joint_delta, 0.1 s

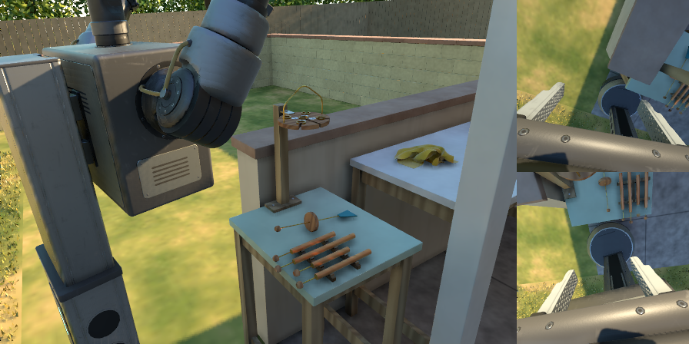R joints 149 8 -98 118 -54 50 -142, 318 -17 506, -1 2 -100, -8 -100 -2, 80. L joints 142 31 -135 90 -78 42 137, 529 346 471, 0 0 -100, 0 -100 0, 110. Torso joints 737. Base. Camera -205 -739 631, 57 72 -40, 77 -64 -5

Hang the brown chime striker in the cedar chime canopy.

R461520499521505470588476 B500500500
